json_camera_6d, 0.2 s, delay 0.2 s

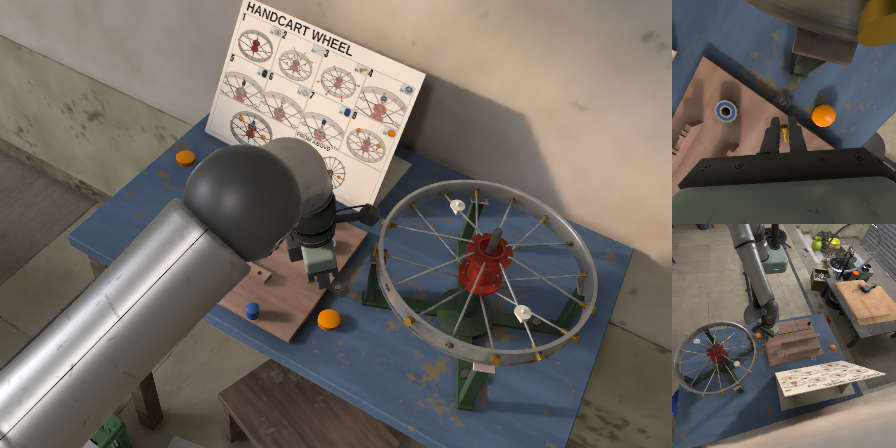R -22 87 1103, 9 62 78, 19 76 -63, 11. Camera 916, 9 -66 -75
{"arm": {"position": [-0.022, 0.087, 1.103], "rotation": [0.978, -0.202, 0.053, 0.190, 0.756, -0.626], "gripper": 0.011}}

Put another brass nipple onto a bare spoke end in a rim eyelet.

{"arm": {"position": [0.003, 0.104, 1.034], "rotation": [0.959, 0.184, -0.215, -0.274, 0.786, -0.555], "gripper": 0.000}}
